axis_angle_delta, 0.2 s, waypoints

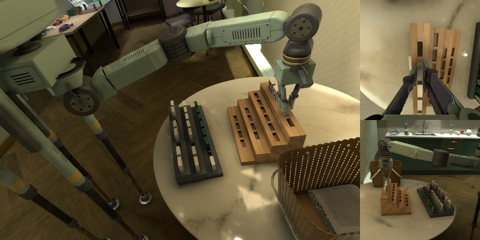R 883 -96 911, 0 0 -100, -100 8 0, 11. Base. Camera 596 -577 1346, -9 75 -65, 98 -6 -19

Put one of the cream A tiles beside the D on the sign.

position: 0.0 0.0 -0.1; rotation: 0.10 0.96 0.24 0.1; gripper: 1.7
base: 0.0 0.0 0.0
